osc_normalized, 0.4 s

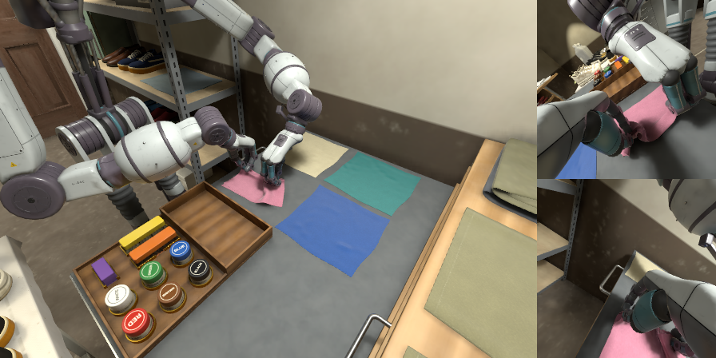R 340 183 37, 0 -1 -100, 21 98 -1, 0, tips 23 66 148, 30 81 153, 6 65 152. L 478 181 44, 3 -1 -100, 20 98 0, 0, tips 24 -56 152, 30 -76 153, 6 -61 155. Base. Camera 804 -412 606, -39 66 -64, 87 50 -2

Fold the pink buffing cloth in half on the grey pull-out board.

[0.000, 0.000, 0.000, 0.000, 0.000, 0.000, 1.00, 0.000, 0.000, 0.000, 0.000, 0.000, 0.000, 0.000, 0.000, 0.000, 0.110, -0.087, 0.133, -0.023, -0.072, 0.000, 1.00, 0.000, 0.000, 0.000, 0.000, 0.000, 0.000, 0.000, 0.000, 0.000, 0.000, 0.000, 0.000]
